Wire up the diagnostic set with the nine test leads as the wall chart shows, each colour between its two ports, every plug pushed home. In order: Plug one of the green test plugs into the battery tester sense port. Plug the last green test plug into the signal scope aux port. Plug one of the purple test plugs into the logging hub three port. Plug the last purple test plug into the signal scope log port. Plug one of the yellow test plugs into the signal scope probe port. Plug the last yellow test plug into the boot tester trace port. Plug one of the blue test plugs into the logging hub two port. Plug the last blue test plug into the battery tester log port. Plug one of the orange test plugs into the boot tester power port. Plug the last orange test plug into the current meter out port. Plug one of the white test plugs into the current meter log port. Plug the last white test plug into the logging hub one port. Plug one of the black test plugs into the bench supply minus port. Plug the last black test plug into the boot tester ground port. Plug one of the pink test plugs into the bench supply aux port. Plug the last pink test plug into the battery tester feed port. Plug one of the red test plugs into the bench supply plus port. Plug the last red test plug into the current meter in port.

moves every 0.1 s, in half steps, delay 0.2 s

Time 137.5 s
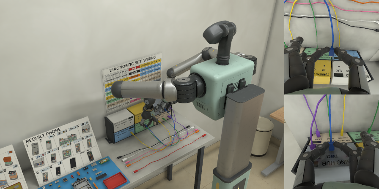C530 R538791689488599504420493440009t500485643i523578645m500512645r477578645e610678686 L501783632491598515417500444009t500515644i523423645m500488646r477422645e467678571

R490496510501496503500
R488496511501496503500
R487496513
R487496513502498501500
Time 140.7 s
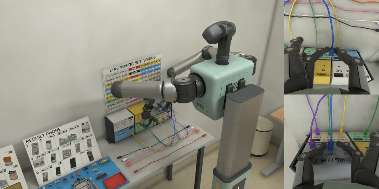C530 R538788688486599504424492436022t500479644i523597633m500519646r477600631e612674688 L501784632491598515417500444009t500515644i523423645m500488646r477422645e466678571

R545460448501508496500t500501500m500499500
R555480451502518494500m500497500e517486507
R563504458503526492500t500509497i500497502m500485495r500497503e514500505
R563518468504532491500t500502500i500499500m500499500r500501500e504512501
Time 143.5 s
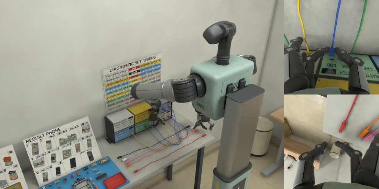C530 R613809650539592502425530559018t500481645i523603629m500517647r477603629e625696687 L517812668496598521415508448009t500515644i523423645m500488646r477422645e491698599

hold
R498498499 L498498499
hold
hold
hold
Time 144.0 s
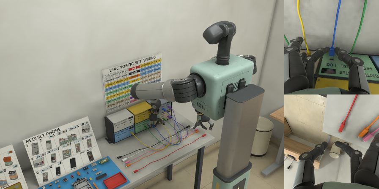C530 R613809650539592502425530558018t500481645i523603629m500517647r477603629e625696687 L516812668496598521415508448009t500515644i523423645m500489646r477422645e491698599

L497498501t500474486m500541470
L494498505498502499500t500473486m500542469
L494498508t500472485
L495498507
L494498505
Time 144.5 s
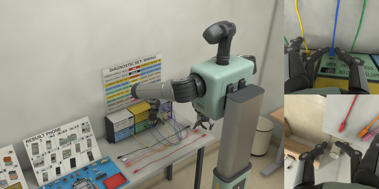C530 R613809650539592502425530558018t500481645i523603629m500517647r477603629e625696687 L515812669497598520415508448009t500515644i523423645m500489646r477422645e491698599

L494496505
L497496505t500472484m500541471
L498498503
hold
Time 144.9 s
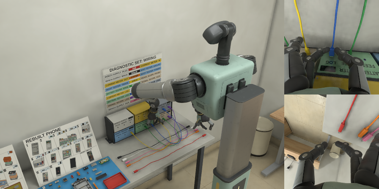C530 R613809650539592502425530558018t500481645i523603629m500517647r477603629e625696687 L514812671497598520415508448009t500515644i523423645m500489646r477422645e492697600

L499498502
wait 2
L498498503
L497498505502502501500
L495498507
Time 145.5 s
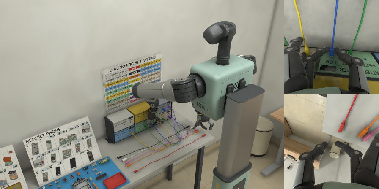C530 R613809650539592502425530558018t500481645i523603629m500517647r477603629e625696687 L514812671497598520415508448009t500515644i523423645m500488646r477422645e493698600

L494496508
L496496509
L495498511502502501500
L492498512
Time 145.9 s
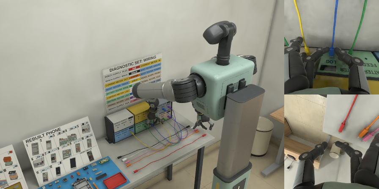C530 R613809650539592502425530558018t500481645i523603629m500517647r477603629e625696687 L513812672497598520414508449009t500515644i523422645m500488646r477422645e493698601

L493496514
L493496514
L492496516
hold
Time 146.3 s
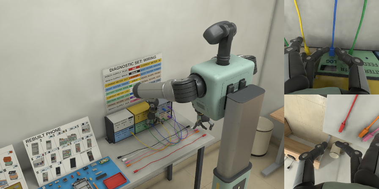C530 R613809650539592502425530558018t500481645i523603629m500517647r477603629e625696687 L513812672497598519414507450009t500515644i523422645m500488646r477422645e494698601

hold
hold
hold
L499496502
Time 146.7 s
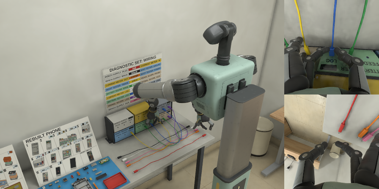C530 R613809650539592502425530558018t500481645i523603629m500517647r477603629e625696687 L513813673497598519414507450009t500515644i523422645m500488646r477422645e494698602

L501496498
L501496498t500480490i500494497m500532480r500494497
L501496498500502500500t500495497i500486492m500511494r500483491
Lt500505501i500481489m500494500r500480488
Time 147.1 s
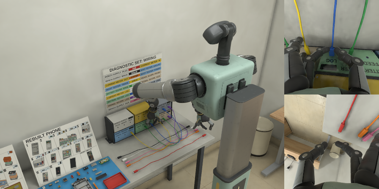C530 R613809650539592502425530558018t500481645i523603629m500517647r477603629e625696687 L513812673497598520414508450009t500515644i523422645m500488646r477422645e493698601

Lt500507501i500485490m500492500r500484489
L501498498t500507501i500489492m500491500r500489491
Lt500505501i500492494m500494501
Lt500502500m500498500
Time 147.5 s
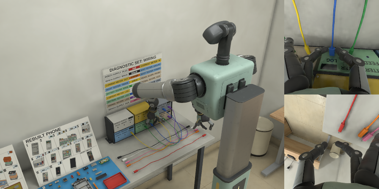C530 R613809650539592502425530558018t500481645i523603629m500517647r477603629e625696687 L513812673497598520413508451019t500519644i523404634m500483646r477403633e493698601

hold
Lt500499500m500501500
L501496496
L505488493
L509476487
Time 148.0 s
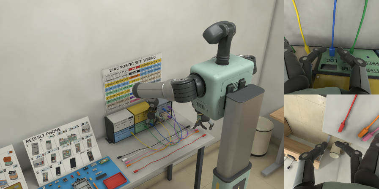C530 R613809650539592502425530558018t500481645i523603629m500517647r477603629e625696687 L513812673497598520413508451025t500522645i523397629m500479646r477398629e493698601

L516462472
L524452461
L528446449500496500500e467468480
L524444439500492500500t500499500m500501500
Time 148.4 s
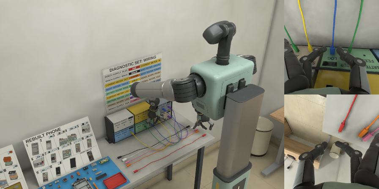C530 R613809650539592502425530558018t500481645i523603629m500517647r477603629e625696687 L515807670497598520413508451024t500521645i523397629m500480646r477398629e490695599

L503444432498482499500t500498499m500504499
L481446424497472501500t500490497i500502502m500515495r500503503
L466452426497466501500t500498500i500500499m500502500r500499500
L460462427497464501500t500494498i500501501m500508497r500502502
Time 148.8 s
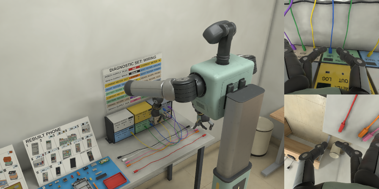C530 R613809650539592502425530558018t500481645i523603629m500517647r477603629e625696687 L518794655495598520419508442021t500520644i523397629m500482646r477398629e478687589

L459474429497462501500t500503502i500499499m500494503r500499499e468484454
L461482433497464501500i500497497e473484458
L463490434497464501500i500498498r500497497
L462496431499462502500i500497498
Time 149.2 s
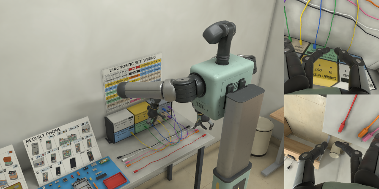C530 R613809650539592502425530558018t500481645i523603629m500517647r477603629e625696687 L510787642490598517435507424010t500516643i523400631m500488644r477400631e472684580

L462500431498464503500i500497497m500499500
L461498433496464502500i500498498r500496497
L462498435497464501500
L465500435499464502500r500498498
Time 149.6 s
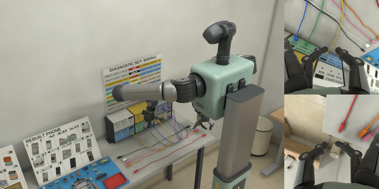C530 R613809650539592502425530558018t500481645i523603629m500517647r477603629e625696687 L500786625484598512461505408018t500519645i523398629m500483647r477400631e466683566

L464500432499464502500e486492449
L461498433499462502500e489492449
L463500434497462501500e490492450
L463508434497464501500
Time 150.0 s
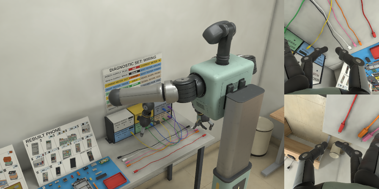C530 R613809650539592502425530558018t500481645i523603629m500517647r477603629e625696687 L491786610481598506488504401018t500519645i523397629m500483647r477397629e463682554

L461524430499466502500
L459540429499466502500
L462558435499470502500
L468570444499476502500
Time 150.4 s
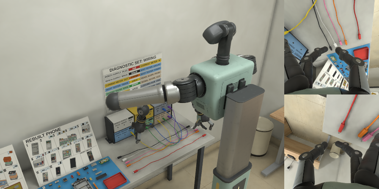C530 R613809650539592502425530558018t500481645i523603629m500517647r477603629e625696687 L484788598480598500512502401018t500519645i523397629m500483647r477397629e462682544

L472570449499482502500
L476562457500484500500e506518487
L482550466500488500500e505514493
L487536477502492501500e503510495
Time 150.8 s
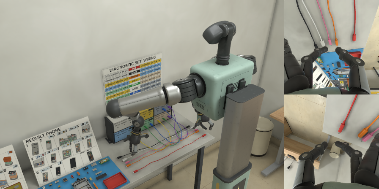C530 R612809650539592502425530558018t500481645i523603629m500517647r477603629e625696687 L476803585480598495532501405018t500519645i523397629m500483647r477397629e463687536

L496520485
hold
L501498498
hold
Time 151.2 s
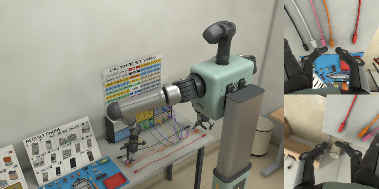C530 R612809650539592502425530558018t500481645i523603629m500517647r477603629e625695687 L472812579480598493538501408018t500519645i523397629m500483647r477397629e464689534

R503502499
R503514495
R505528493
R505532496
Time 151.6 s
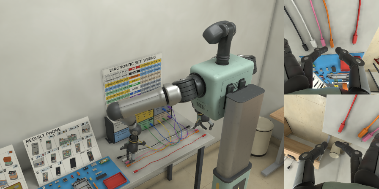C530 R613809650539592502425530558018t500481645i523603629m500517647r477603629e625697686 L472812579480598494538502408018t500519645i523397629m500483647r477397629e464689534

R505526496
R512514486
R517502478
R512484486
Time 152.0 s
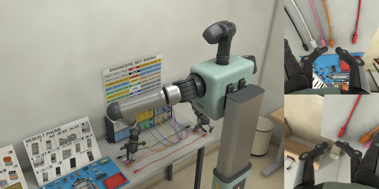C530 R613815649539592502425530558018t500481645i523603629m500517647r477603629e625700685 L472812579480598494538502408018t500519645i523397629m500483647r477397629e464689534

R499470502502502504500e500478510
R475472519508508513500
R454484532514514522500
R445490538516518526500
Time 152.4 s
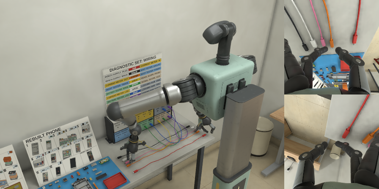C530 R614812647537593503425528560018t500481645i523603629m500517647r477603629e626697686 L472812579480598494538502408018t500519645i523397629m500483647r477397629e464689534

R447494539516518526500
R454496532514514522500
R466496525512510518500e522508500
R481496514507506512500e523512499 L503498499
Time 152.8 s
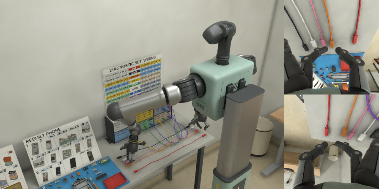C530 R601810656520597511430507571018t500481645i523603629m500517647r477603629e629695688 L472812579480598494538502408018t500519645i523397629m500483647r477397629e464689534

R498498503502502504500
hold
hold
hold
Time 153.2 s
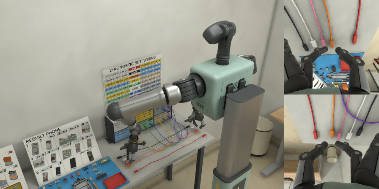C530 R597810659515598514433499574018t500481645i523603629m500517647r477603629e632696688 L472812579480598494538502408018t500519645i523397629m500483647r477397629e464689534

hold
R503500499
hold
R506500499
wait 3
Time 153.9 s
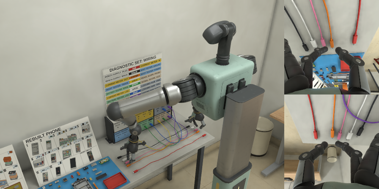C530 R598810658515598514433499574018t500481645i523603629m500517647r477603629e632696688 L472812579480598494538502408018t500519645i523397629m500483647r477397629e464689534

R497512498500496500500 L504510498500498500500
R491526496500490500500 L504520498500496500500
R490534493500488500500e495530487 L504524498
R492534494500488500500e506536485 L503520499500498500500
R496530495 L502518497
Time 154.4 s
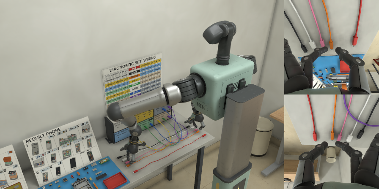C530 R596814658514598515429499571018t500481645i523603629m500517647r477603629e631700686 L473815579481598493540501408018t500519645i523397629m500483647r477397629e464691535

R499524497 L503516499
R503518499 L503514499
R503514499 L503510499
hold
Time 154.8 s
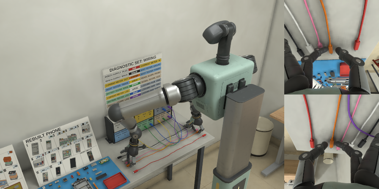C530 R595820657514598516427500568018t500481645i523603629m500517647r477603629e631704684 L473819579481598493540501409018t500519645i523397629m500483647r477397629e465693537

R501504498
Rt500499500
Lt500501500
Rt500501500m500498500 Lt500499500m500502500
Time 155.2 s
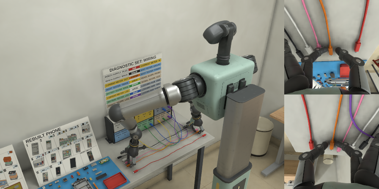C530 R596821657514598516427500568017t500482645i523603629m500517647r477603629e631705684 L473820578481598492540501408018t500518645i523397629m500483647r477397629e465693537

Rt500504500m500495500 L501502503t500495500m500505500
R498504499 L499502504t500496500
Rm500495500 Lt500495500m500505500
Rt500504500m500495500 Lt500495500m500505500
Rm500495500 L501502503m500505500
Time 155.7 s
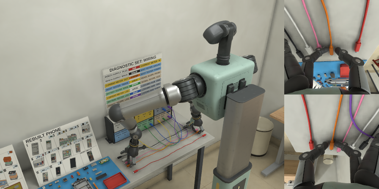C530 R595821657514598516426500568011t500484644i523603629m500513647r477603629e631705683 L473820579481598492540501408012t500516645i523397629m500487647r477397629e465693538

Rt500501500m500499500 Lt500499500m500502499
Rt500502499i500499501m500496498r500499501 Lt500497498i500502502m500506497r500502502
Rt500505498i500497503m500491496r500495504 Lt500493497i500506505m500511495r500506505
R500502500t500508497i500493506m500487494r500494505 L502500501t500491496m500512494
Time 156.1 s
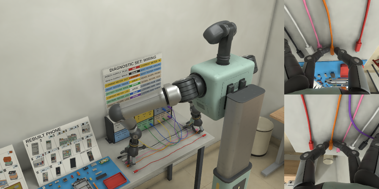C530 R595821657514598516427500568009t500485645i523603629m500511647r477603629e631705683 L473820579481598492540501409008t500515645i523397629m500489647r477397629e465693538

R498490499i500492506m500489495r500494505 L503490502t500492497i500506505r500506505
R498476499i500493506r500494505 L505476503t500492497i500506505m500511495r500506505
R499468497t500505498i500494505m500493497r500494505 L506468502t500495498i500506505m500507497r500506505
R501470496t500503499i500493504m500497499r500493505 L507468500t500497499i500507505m500504499r500507505
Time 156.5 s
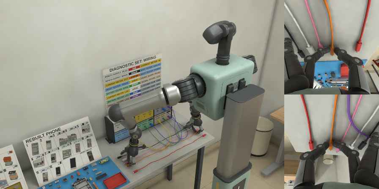C530 R595820657514598515427500568006t500485644i523596635m500509646r477597634e631705684 L473819580481598493540501408006t500514644i523403634m500490646r477403634e465693537

R501480496i500498501r500496503 L506480499i500502501r500502501
Ri500502499r500499500 L504492501i500499499r500499499
Rm500495498r500500499 Li500499499r500499499
R502500501 L502498501i500501501r500501501
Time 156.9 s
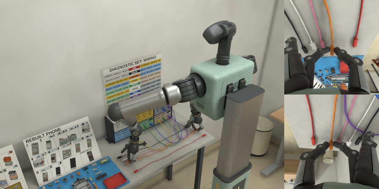C530 R594815657514598516427499568007t500485644i523587641m500511646r477591639e631702685 L473814580481598493540501408007t500514644i523410639m500489647r477410639e464691535

Ri500505496r500497501
hold
Li500498498r500498499
Li500496497r500497497
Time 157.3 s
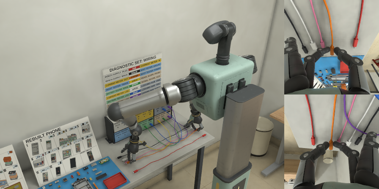C530 R594815657514598516427499568007t500485644i523591639m500510646r477588639e631702685 L473814580481598493540501408007t500514644i523409639m500489647r477409639e464691536

L504498501i500497498
Li500501501
Li500501501r500496497
Li500499499
Rt500504498i500504497m500493497r500499501 Lt500495499i500499499m500508497r500496497
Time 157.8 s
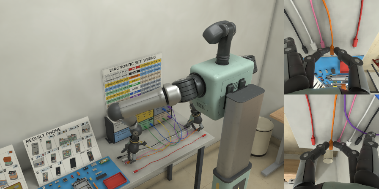C530 R594815657514598516427499568007t500485644i523590639m500510646r477588639e631702685 L474814580481598493540501408007t500514644i523407637m500489647r477411640e464691536

Ri500502498m500492497r500498502 Lt500495498i500501500r500498499
R501492498i500501499r500497502 L503492499r500499499
R501480498500498500500t500505499r500495503 L504478501i500499500m500508497r500500499
R507468486499492502500 L512468489500508500500
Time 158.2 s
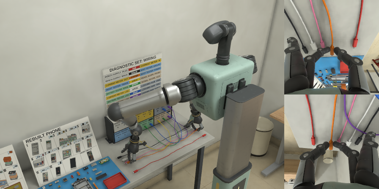C530 R594814657514598516427499568007t500485644i523588640m500510646r477586641e631702685 L474813580481598493540501408007t500514644i523411640m500490646r477409639e464690536

R520464467499480502500i500503498r500496502e502484508 L527464468498520499500i500498498r500504503
R532464454499470502500e500484507 L539464449498530499500i500501500r500507504
R536470447497466501500 L543470440499536497500i500503502
R527474450497464501500 L540476445499536497500i500506503r500502501
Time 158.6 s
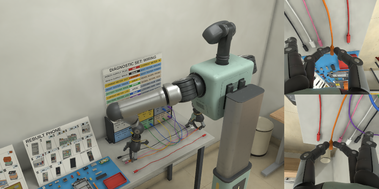C530 R596808652511598516420499560007t500485645i523587641m500510646r477582643e632700686 L477807576481598494531501405007t500514644i523410639m500490646r477410639e464687531

R513476460498464499500 L535480459499536497500t500494498i500506503m500511496r500503501
R490478476498464499500 L525484481499536497500t500492497m500512494r500504502
R466478489498464499500 L516490501499538497500t500493498i500505502m500510496e501488488
R446478502498464499500e455476498 L506494526500538500500t500492497i500505502m500512495r500504502e495494511
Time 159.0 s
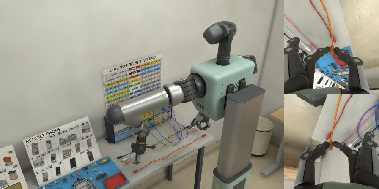C530 R599801642506598517405500533007t500485645i523588641m500510646r477581643e629698686 L486802565482598500500500400006t500514644i523417643m500490646r477418643e466682516

R432480512500464500500e438454502 L497496547502536501500t500491497m500514494r500503501
R422478515500464500500t500505498m500492497r500499501e438452499 L493498560500536500500t500492497m500512495r500503501
R422476515500466500500t500507497i500502499m500490496r500498501e452462496 L488498567500536500500t500495498i500501501m500508497
R421474516500466500500t500505498i500501499m500492497r500497501 L489498570502536501500t500494498m500509496r500499500
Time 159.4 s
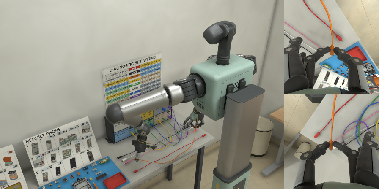C530 R584797644501598518400500505007t500486645i523588641m500510646r477581643e617690686 L485801575483598505471500404006t500514644i523421644m500490646r477422645e464682521

R421474516500464500500t500507497m500490496 L489498570502536501500t500495498i500499500m500508496
R419474515500464500500t500508497m500488495 L489498570502536501500r500498499
R417472516499464502500t500506498i500497502m500490496r500499501 L488498571501538503500m500508497
R414472516499464502500t500507497i500496502m500488495 L488500571501538503500e495498557
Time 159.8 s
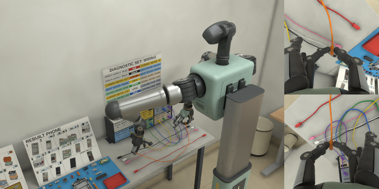C530 R568792647497598517402500481006t500486644i523588640m500510646r477578645e610685685 L482801588484598510449501414007t500514644i523421645m500490646r477421645e463683528

R410474519500466500500t500506498m500490496 L488498574502536501500e497496558
R413478518500470500500t500507497m500488495 L486498580502536501500e501504556
R418482517499476502500t500509496i500497501m500486494 L486500585500536500500e503506563
R432488514500482500500t500505498i500496502m500492497 L483502590500532500500e507504572
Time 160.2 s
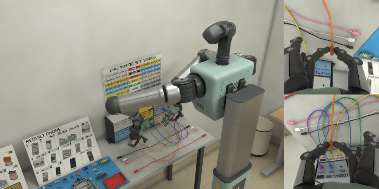C530 R548787651493599515410500456006t500486644i523584642m500510646r477578645e602680682 L479802605487598515427501432007t500514644i523421645m500489646r477420644e462683540

R447490510502488501500t500504498m500493497r500501499e474502482 L479504595502528501500m500510496
R467492506501492503500i500497501r500502499 L481512581502520501500m500509496
L481520560501510503500i500499499
Rr500502499 L483524539501504503500t500494498
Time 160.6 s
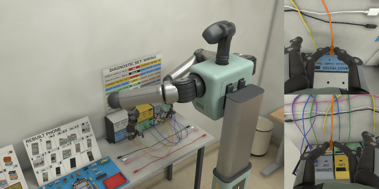C530 R534785654491598515416500445007t500486644i523581644m500510646r477578645e595678678 L475803625491598518413501451007t500514644i523421645m500490646r477420644e463684554

R504498498 L484526528t500495498m500508497
R501498498500500500500 L487522523
L489518519
L494510513
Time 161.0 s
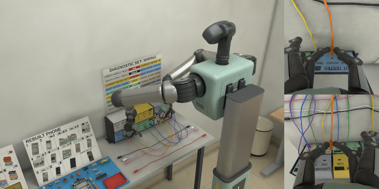C530 R533785654490598514417500444007t500485644i523579644m500510646r477580644e595678678 L470809634490598518411500453007t500514644i523420644m500490646r477420644e467688563

L499502504
hold
hold
hold
